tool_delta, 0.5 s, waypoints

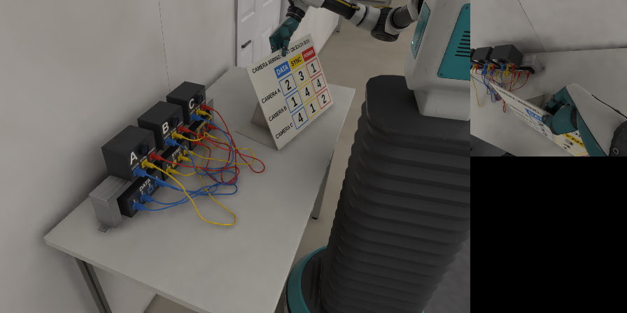R 169 476 1202, 7 59 -81, -76 55 34, 0, tips 16 39 124, 21 51 124, 5 50 124, -13 48 122, -27 49 108. Base. Camera 722, 0 62 79, 100 -1 0

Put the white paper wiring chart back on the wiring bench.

R530507524500500500500t504536480i498483492m500486492r501497498l500501500 B500500500
